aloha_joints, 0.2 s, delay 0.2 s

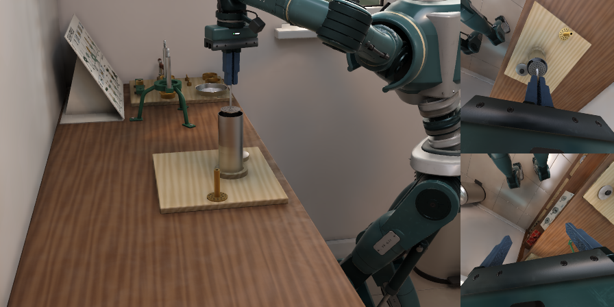R joints 127 9 -89 89 -54 97 -97, 351 36 1168, 0 0 -100, 0 100 0, 110. L joints 23 111 -7 110 113 -98 -14, 318 458 1095, 1 1 -100, 50 86 2, 4. Torso joints 367. Camera -435 1606 1456, 51 -78 -37, -84 -55 -1
[0.402, 1.935, -0.127, 1.914, 1.977, -1.714, -0.251, 0.03, 2.214, 0.153, -1.547, 1.550, -0.934, 1.693, -1.696, 1.00, 0.367]

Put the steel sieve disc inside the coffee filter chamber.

[0.479, 1.899, -0.298, 1.979, 1.905, -1.626, -0.235, 0.00, 2.214, 0.153, -1.547, 1.550, -0.934, 1.693, -1.696, 1.00, 0.367]
